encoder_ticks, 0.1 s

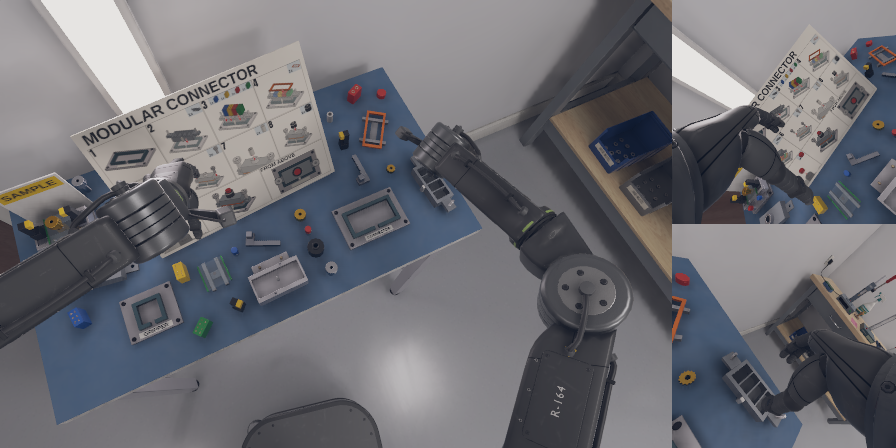R joints 101 42 -119 66 68 -69 91, 654 -402 962, 0 0 -100, 52 -85 0, 58, tips 13 4 105, 20 74 106, 5 74 105, -8 34 55, -17 33 50. L joints 120 26 -110 94 82 -67 70, 587 68 1123, 0 0 -100, -100 0 0, 81, tips 13 11 103, 20 -89 104, 5 -90 105, -8 -34 56, -18 -33 50. Torso joints 726. Base. Camera 299 -64 1711, 33 -11 -94, -22 -97 4
3192,2524,691,2802,2819,1258,3088,58,13,4,105,20,74,106,5,74,105,-8,34,55,-17,33,50,3419,2349,794,3116,2980,1280,2845,81,13,11,103,20,-89,104,5,-90,105,-8,-34,56,-18,-33,50,726,0,0,2048

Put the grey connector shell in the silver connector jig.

3142,2470,697,2723,2834,1210,3187,58,13,4,105,20,75,106,5,75,105,-8,34,55,-17,33,50,3419,2350,794,3116,2980,1280,2845,81,13,10,103,20,-89,104,5,-90,105,-9,-34,56,-18,-32,50,726,0,0,2048
